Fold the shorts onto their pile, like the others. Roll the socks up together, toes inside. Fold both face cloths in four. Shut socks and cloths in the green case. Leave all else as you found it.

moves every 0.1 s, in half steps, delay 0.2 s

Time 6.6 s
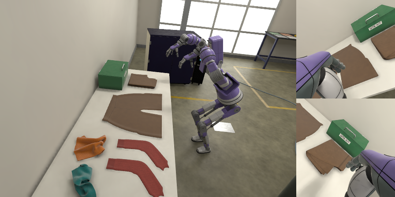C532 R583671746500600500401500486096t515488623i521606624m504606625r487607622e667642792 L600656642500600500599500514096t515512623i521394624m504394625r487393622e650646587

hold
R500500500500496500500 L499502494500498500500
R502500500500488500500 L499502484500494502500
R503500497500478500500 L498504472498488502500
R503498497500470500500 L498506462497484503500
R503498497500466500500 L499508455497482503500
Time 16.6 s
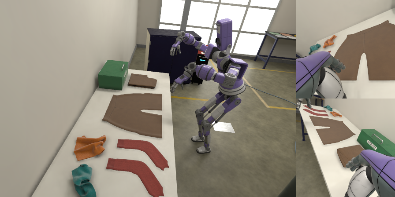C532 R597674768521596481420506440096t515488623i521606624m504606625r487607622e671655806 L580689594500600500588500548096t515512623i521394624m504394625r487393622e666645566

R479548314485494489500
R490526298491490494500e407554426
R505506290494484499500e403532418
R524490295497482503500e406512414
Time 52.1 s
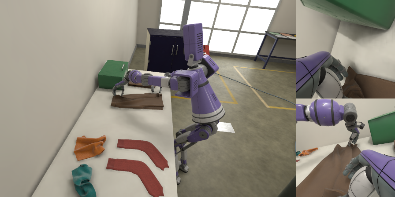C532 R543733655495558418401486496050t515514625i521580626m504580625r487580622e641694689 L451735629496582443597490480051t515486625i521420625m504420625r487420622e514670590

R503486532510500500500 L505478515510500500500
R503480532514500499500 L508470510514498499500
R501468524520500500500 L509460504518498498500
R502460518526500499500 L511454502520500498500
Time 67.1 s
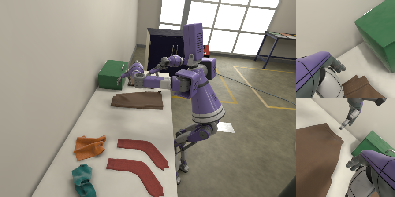C532 R531709667500600500401500485096t515488623i521605624m504606625r487607622e624665701 L465707634500600500600500503096t515512623i521399626m504394625r487393622e500657559

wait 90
R498500500t500510501i500490501m500495500r500495500 L507500486t500490502i500502500m500505500r500505500
R496500499t500515501i500485501m500489500r500489500 L516500470500502500500t500484502i500508500m500511500r500511500
R491500496t500515501i500486501m500488500r500489500 L525500454t500485501i500508499m500512500r500511499
R489502494t500513500i500487500m500488500r500489500 L531502444t500489500i500506499m500512500r500510499
R487504495500502500500t500512500i500489500m500488500r500489500 L535504442t500490499i500507499m500512500r500511500e498496441
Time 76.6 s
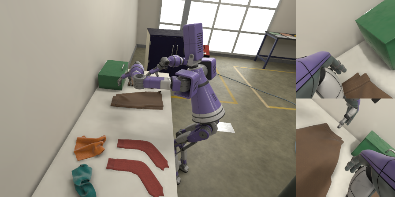C532 R530709667500600500401500485081t515500624i521593625m504598625r487599622e623666701 L467707630500600500600500503082t515500625i521406627m504402625r487401622e500657556

R484506493t500506500i500495500m500488500r500489500 L536506439t500495500i500511500m500512500r500513500
R482506492500502500500t500504500i500498500m500499500r500491500 L539506441500502498500t500495500m500505500r500505500
R479506488t500515499i500492500m500498500 L539508443t500497500m500504500r500505500
R477508487500502500500t499500500i500499500 L540510447498502498500t500495500i500501500m500501500
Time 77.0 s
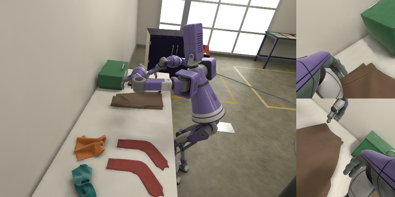C532 R527710666500600500401500486056t515512624i521582625m504583625r487585622e620666700 L475708617499600500600501502058t515490624i521417626m504417625r487416621e499657543

R474512485t500510498i500493499m500493499 L544512448498502500500t501485498i500507499m500505499
R470516482500502500500t500494500i500503500m500497500 L550514455t500498500i500502500m500501500e508500460
R464518477500502500500 L553518460500502498500t500504500i500499500
R457522470t500493501 L555524472502502498500
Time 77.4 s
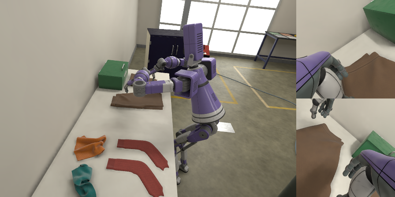C532 R522712663500600500401500487043t515520623i521576625m504580625r487581622e615668699 L484710606499600500600501501043t515479624i520423625m504420625r487419622e501658532

R454526467498502500500 L553532481502502498500
R453530461498502500500 L551538489502502500500
R455534461498502500500e451516472 L547540492
R459538462498502500500e455516473 L542546495502502500500
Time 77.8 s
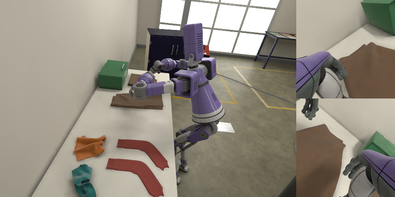C532 R513717657500600499401500488052t515513624i521580625m504581625r487581622e606671695 L495715601500600501600500499051t515486624i521420625m504420625r487419622e502660527

R462542465 L536550496
R475552477498502500500 L524560499502502500500e503526505
R487556488 L510562500502500500500
R498558498 L504562499
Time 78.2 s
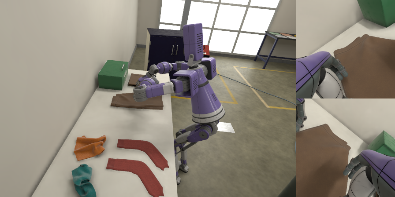C532 R505726649501600497401500489052t515513624i521580625m504581625r487581622e596675689 L503725600500600503600500498052t515486624i521420625m504420625r487419622e503666528

R500554500 L502554500
R500542500 L500540500
R500528500 L500526500
R500514500 L500514500
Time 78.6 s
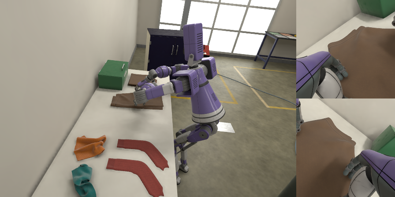C532 R504737648501600497400500490052t515513624i521580625m504581625r487581622e595681685 L504737600500600503600500498052t515486624i521420625m504420625r487419622e504671529

hold
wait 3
R500504500 L500504500
R500506500 L500506500
R500508500 L500506500
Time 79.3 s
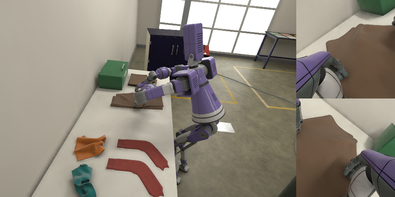C532 R504740648500600497400500490052t515513624i521580625m504581625r487581622e596683684 L504740600500600503600500498052t515486624i521420625m504419625r487419622e505673529

R500508500 L500506500
R500508500 Li501499500
L500506500
hold
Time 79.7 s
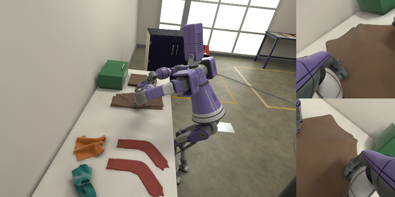C532 R504740648500600497400500490052t515513624i521580625m504580625r487581622e596683684 L504740600499600503600501498052t515487624i521420625m504420625r488419621e505674529

R502508500
L500508500t501500501
Lm500500501
Rt500501500 L500506500
R500508500m501500501
hold
Ri500501500
Lm500499500
hold
Rt500505500i500495500m500495500r500495500 Lt500496499i500505500m500505500r500505500
hold
Rt500505500i500495500m500495500r500495500 Lt500495500i500505500m500505500r500505500
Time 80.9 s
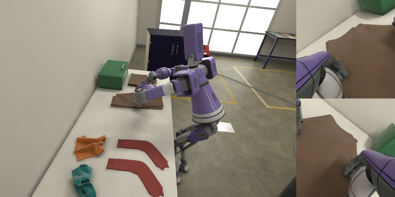C532 R504740648500600497400499490052t515513624i521580625m504580625r487581622e596684684 L504740600500600503600500498052t515487625i521420625m504420625r488420621e505674529

Rt500505500i500495500m500495500r500494500 L502506500t500495500i500505500m500505500r500505500
Ri500495500m500495500r500494500 Li500505500m500505500r500505500
Rt500505500i500495500m500495500r500494500 Lt500495500i500505500m500505500r500505500
Rt500505500i500495500m500495500r500494500 Lt500495500i500505500m500505500r500505500
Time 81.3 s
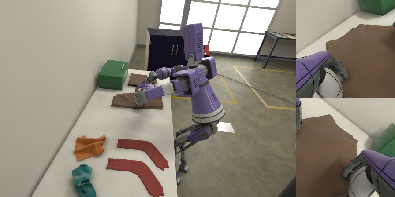C532 R504740648500600497400500490044t515516625i521574625m504574625r487573622e596684684 L504740600500600503600501498042t515483624i521426625m504426625r488426622e505674529

Rt500506500i500494500m500495500r500494500 Lt500495500i500505500m500505500r500505500
Rt500506500i500494500m500495500r500494499 Lt500494500i500505500m500505500r500505500
Rt500507500i500494500m500495500r500494499 L500508500t501494500i500506500m500505500r500505500
Rt500507499i500494499m500495500r500494500 Lt501493500i500506500m500505500r500505500
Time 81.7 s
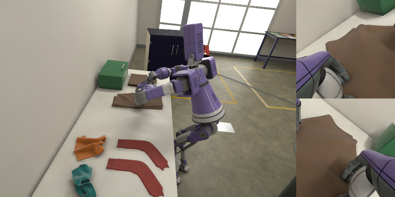C532 R504740648500600497400500490036t515518625i521569626m504569625r487566622e596683684 L504740600500600503600500498035t514481625i521431626m504431625r488432622e505674529

Rt500508499i500493499m500495500 Lt501493499i500507499m500505500r500505500
R500506500t500507500i500494500m500495500r500495500 L502506498t500493499i500507499m500505500r500505500
Rt500506500m500495500r500494500 Lt500493500i500507500m500505500r500505500
R502508502t500506500i500495500m500495500r500495500 Lt500494500m500505500r500505500
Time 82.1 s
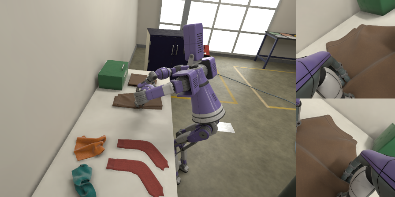C532 R504740648500600497400500490024t515523624i521562625m504563625r487559622e596683684 L504740600500600503600500498025t515476625i521437626m504437625r488438622e505674529

R502508502t500508499i500493499m500495500r500494500 L502508500t500493500i500507500m500505500r500505500
Rt500508499i500493499m500495500r500494500 L502508500t500497499i500509499m500506500r500505500
Rt500503500i500493500m500495500r500494499 Lt500498499i499509499m500506500r500506500
Ri500494500m500494500r500495499 Li499504498m500506499r500506500
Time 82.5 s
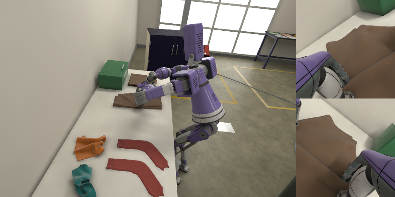C532 R504740648500600497400500490016t515527625i521557626m504558626r487553622e596683684 L504740600499600504600501498018t515474625i522441627m504441626r488444622e505674529

Ri500492498m500494499 Lm500507499r500506499
Rt500503499m500494499 L502506498t501487497i500509497m500503498
Ri499495498m500494499 Lt502474493i499517495m501505497
Rt500507499i499499500m500499500 L502508500t504462485i498523490m501508495
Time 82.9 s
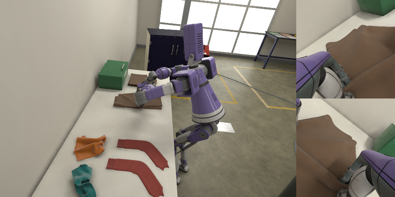C532 R504740648500600497401500490010t515526625i522551626m504552626r487548622e596683684 L504740600499600504600501498015t515476625i521445626m504447626r487451622e505674529

Rt501520495i498492497m500497498 Lt504465484i497522489m501509496r500502500
Rt503533488i498484493m500493495 Lt503465484i497522489
Rt504541482i498478489m501489494 L500506498i497523489m500508496
Lm500509496
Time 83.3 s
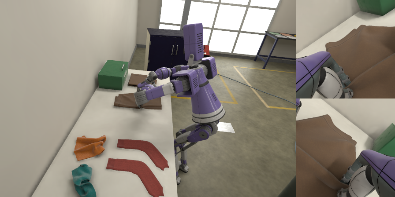C532 R504740648500600497401500490005t516530625i521550625m504551625r487547622e596683684 L504740600500600504600500498003t516467624i521449626m505449624r487451622e505674529

Lt503465484i496524488m500510496
Rt504538482i498478489m499489495 Lt504464483i496524487
Lt504463483i496524488m501510495
Rt504539482m499488494 Lm502510495
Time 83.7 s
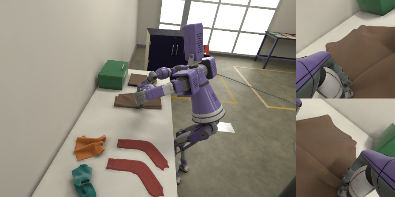C532 R504740648500600497401500490003t516532625i521549625m506550625r487548622e596683684 L504740600500600504600500498002t516467624i522450626m503451624r487452622e505674529

hold
Rt504540481i497478488 Lt504462482
Lm503510495
hold
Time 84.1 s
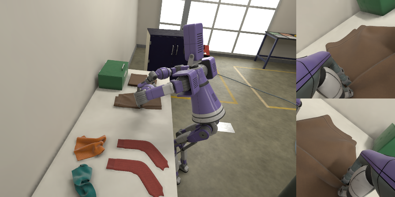C532 R504740648500600497401500490002t516532625i521549625m503549625r487548622e596683684 L504740600500600504600500498002t516467624i522450626m502452624r487452622e505674529

Rm502488494
hold
hold
hold
R500508500
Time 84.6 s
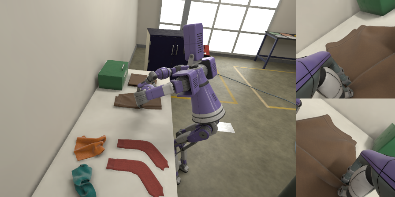C532 R504740648500600497401500490002t517532625i522549625m506549626r487548622e596683684 L504740600500600504600500498001t516467624i522450626m502452624r487452622e505674529

L500506498
hold
L500508498
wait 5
L502506498
hold
hold
R500496500 L500496498
R500484500 L500484498
R498468502 L500468498
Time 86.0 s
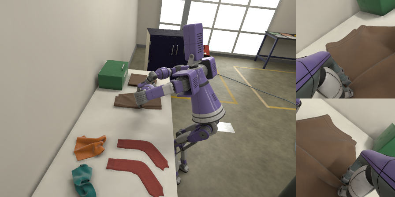C532 R504740648500600497400500490002t517532625i522549625m507549626r487547622e596683684 L504740600500600504600500498001t516467624i522450626m502452625r487452622e505674529

R498456502 L500456500
R500450500 L500452500
R500452500 L500454500
R500452500 L500452500e493474497
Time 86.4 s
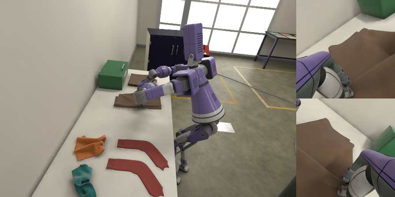C532 R504734648500600497400500490002t517532625i522549625m507549626r487547622e596681685 L504734600500600503600500498001t516467624i522450626m502452625r487452622e504671528

R500450502 L500452500
R500454502 L500456500
R500460500 L500462500
R500472500e497480505 L500472498
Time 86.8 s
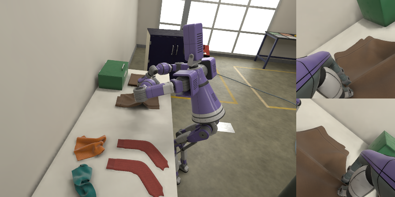C532 R504724648500600497400500490002t517532625i522549625m507549626r487547622e595677687 L504724600500600503600500498001t516467624i522450626m502452625r487452622e503667528

R500480500 L500480498
R500490500 L500490500
hold
hold
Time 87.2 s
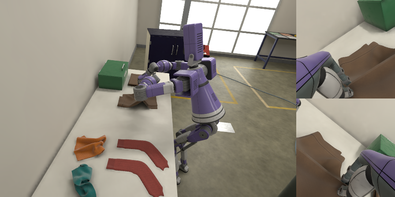C532 R504718648500600497400500490002t517532625i522549625m507549626r487547622e594673688 L504717600500600503600500498001t516467624i522450626m502452625r487452622e503664527

hold
R500482500 L500482500500502500500
R500464502498500500500 L500464500
R500444502498502500500 L498444500502502500500
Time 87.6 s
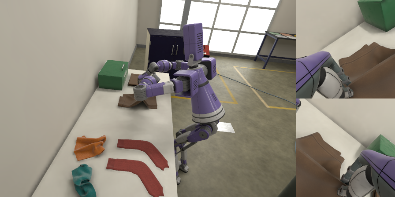C532 R504717648500600497400500490002t517532625i522549625m507549626r487547622e594673688 L504717600500600503600500498001t516467624i522450626m502452625r487452622e503664527

R502436502498504498500 L497432503502502500500
R502426502 L493424506502504500500e495460497
R502426502498504500500 L491424506502504500500e496458499
R503426503498506500500e495458505 L490424508500508502500e498462498
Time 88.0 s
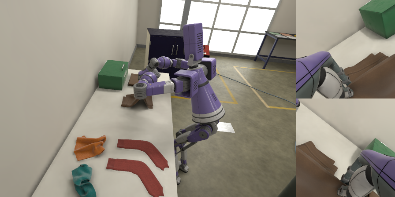C532 R504705648500600495400500492002t517532625i522549625m507549626r487547622e594668689 L504705601500600504600500496001t516467624i522450626m502452625r487452622e502660527

R505428505500510500500e497456505 L490426508501512504500
R508424507500514502500e499456504 L486426511501514506500
R510426508500516502500 L484428512501516506500
R513424512501518504500 L481426516502520508500
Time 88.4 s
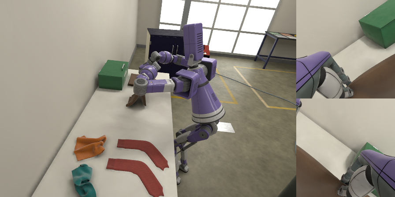C532 R505690649499600495400499497002t517532625i522549625m507549626r487547622e593660690 L501689602499600505599502490001t517467624i522450626m502452625r487452622e502651526

R517430513500522502500 L479430517502520508500t503462482
R519442510500524502500 L480444521504524509500
R518460506500526502500 L480462523504526509500
R517472504500528502500 L480474523506528509500
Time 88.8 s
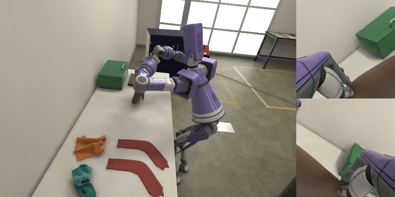C532 R508675651497600495401497512002t517532625i522549625m507550626r487547622e593652691 L497675606494600507597507476001t517466624i522450626m502452625r487452622e502646526

R517478504500528502500 L480478523506528507500
R517480504500528502500 L482482522505528505500
R517482504502528502500e500474498 L483482526506528507500
R517484504502528500500e497474497 L483484528506528507500
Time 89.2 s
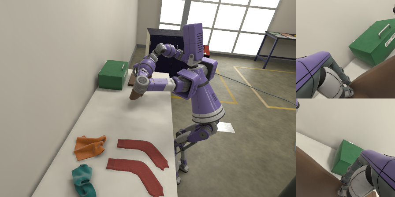C532 R512669653494600497405495531002t516532625i522549625m507550626r487548622e594648692 L493669610491599511590513458001t517466624i522449626m502452625r487453622e503645523

R519484504502528500500 L483484528508528507500
R519486504500528502500 L483488528508528507500
R519486502500528502500 L484488530506528507500
R519490502500528500500 L484490532506528507500
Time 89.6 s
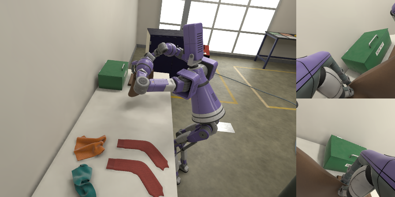C532 R515666654492600499414494550002t516532625i522549625m508550626r487548622e594644691 L489666617489598518578520441001t518466624i522449626m502452625r487453622e504646522

R519492504502528500500e497472495 L485490534506528507500
R519492504502528502500e501462496 L485492534505528505500e498500509
R521492504502528502500e503458493 L485494536505528505500e497496507
R519494502500526502500e503458493 L487494535508526507500e496504511
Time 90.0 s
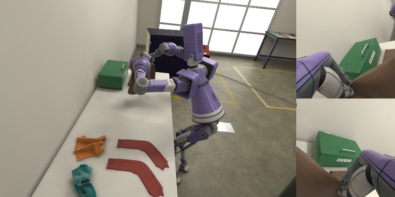C532 R519664655491600501426493566002t516532625i522549625m508550626r487548622e593640690 L486664624488597523564525427000t518466624i522449626m502452625r487453622e503647522

R516498501500522500500e505464493 L490500531505522505500e496508511
R513498501500516500500e505470495 L492498522505516503500
R508498500500512500500e501478494 L495500515503510503500
Re502488498 L498500509502506502500
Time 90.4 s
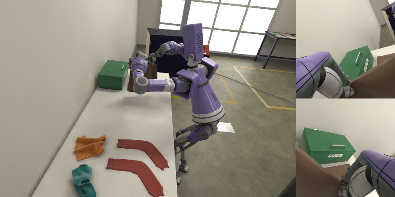C532 R523663655491599503438491578002t515532625i522549625m508550626r487548622e593632689 L483663631490595528549530418000t519466624i522449626m502452625r487453622e502648525

R502498500
L500500500500500500500
hold
hold
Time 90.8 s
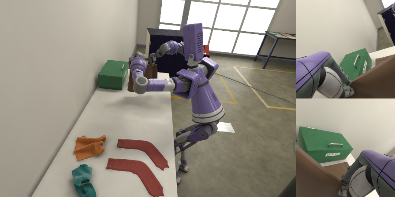C532 R524663655491599504442491581002t515532625i522549625m508550626r487548622e594629688 L483663632490595530546531417000t519466624i522449626m502452625r487453622e502648526

hold
R500500500
hold
B501498500
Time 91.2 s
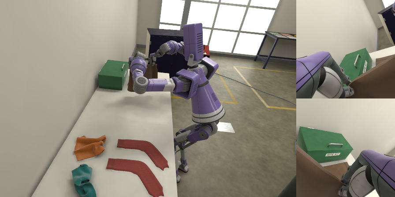C532 R524663655491599504441491581002t515532625i522549625m508550626r487548622e594629688 L483663632490595530546531417000t519466624i522449626m502452625r487453622e502648526

B505494499
B510487498
B515481498
B519475498
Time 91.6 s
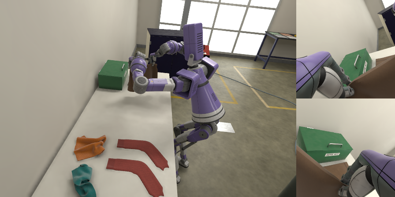C532 R524663657491599504442491581002t515532625i522549625m508550627r487548622e594629689 L483663634490595530546531417000t519466624i522449626m502452625r487453622e502648527

B522470497
B524467496
B526464496
B527463496
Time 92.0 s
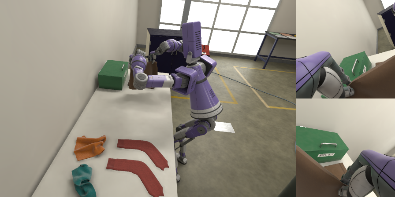C532 R524663672491599504442491581002t515532625i522549625m508550627r487548622e595629702 L483663649490595530545531416000t519466624i522449626m502452625r487453622e502648540

B527463496
B525466496
B524469496
B520474497
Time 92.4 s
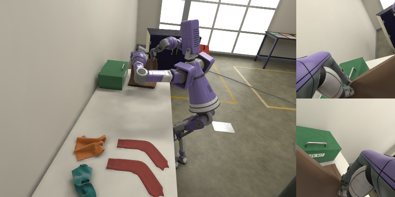C532 R526663692491599504443491582002t515532625i522549625m508550627r487548622e596629721 L484663670490595530544531416000t519466624i522449626m502452625r487453622e501648560

B516478498
B512484498
B508490499
hold
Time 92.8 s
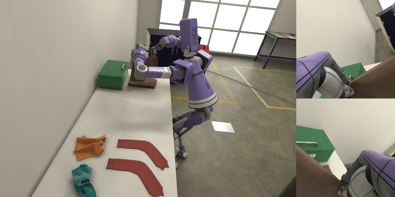C532 R527663706491599504444492582002t515532625i522549625m508550627r487548622e598629736 L485663685491595530544531415000t519466624i522449626m502452625r487453622e501648576

hold
hold
hold
hold
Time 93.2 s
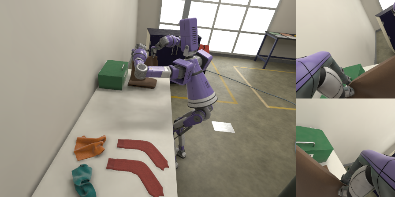C532 R527663708491599504444491582002t515532625i522549625m508550627r487548622e598629739 L485663686491595530543531415000t519466624i522449626m502452625r487453622e501648580

hold
hold
hold
hold
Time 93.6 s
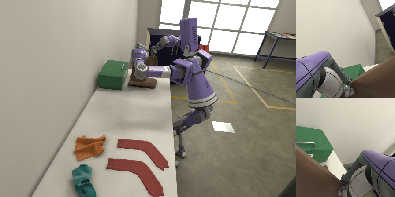C532 R527663708491599504444491582002t515532625i522549625m508550627r487548622e598629739 L485663686491595530543531415000t519466624i522449626m502452625r487453622e501648579

hold
hold
hold
hold
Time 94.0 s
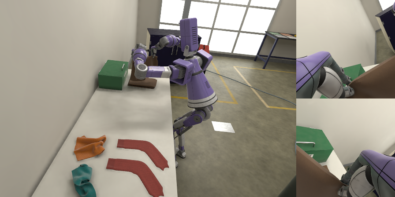C532 R527663708491599504444491582002t515532625i522549625m508550627r487548622e598629739 L485663686491595530543531415000t519466624i522449626m502452625r487453622e501648579

hold
hold
hold
hold
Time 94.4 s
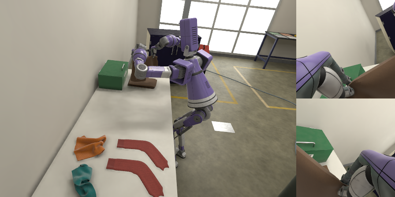C532 R527663708491599504444491582002t515532625i522549625m508550627r487548622e598629739 L485663686491595530543531415000t519466624i522449626m502452625r487453622e501648579

hold
hold
hold
hold
